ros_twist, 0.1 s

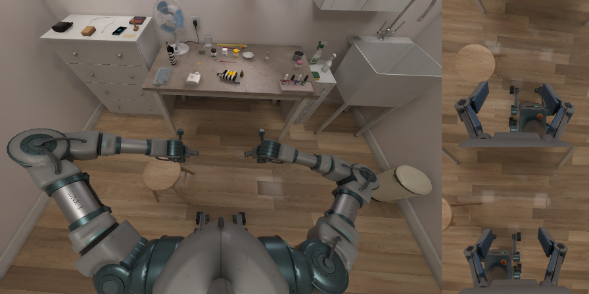R 468 -176 865, 37 2 -93, 1 -100 -1, 84. L 471 181 864, 37 -1 -93, 0 -100 1, 96. Base. Head 0 60. Camera 123 5 1555, 49 0 -87, 0 -100 0

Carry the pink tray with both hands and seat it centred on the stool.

right_twist: {linear: {x: -0.003, y: -0.003, z: 0.001}, angular: {x: 0.00, y: 0.00, z: 0.00}}
right_gripper: {position: 0.084}
left_twist: {linear: {x: -0.003, y: -0.003, z: 0.002}, angular: {x: 0.00, y: 0.00, z: 0.00}}
left_gripper: {position: 0.096}
cmd_vel: {linear: {x: 0.135, y: -0.132}, angular: {z: -0.01}}
head: {pan: 0.00, tilt: 0.00}
